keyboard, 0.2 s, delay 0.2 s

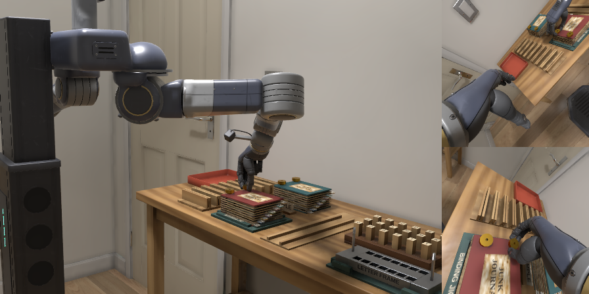R 85 369 1411, 1 100 0, -29 0 96, 18, tips 15 30 124, 24 62 125, 6 64 125, -10 42 56, -22 42 51. L -266 184 1586, -10 99 -7, -92 -12 -37, 96, tips 15 12 123, 21 -106 124, 4 -106 125, -13 -107 122, -28 -104 102. Base. Camera 443, 0 18 98, 100 -2 0

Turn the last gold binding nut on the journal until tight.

R> s1 e10 x15
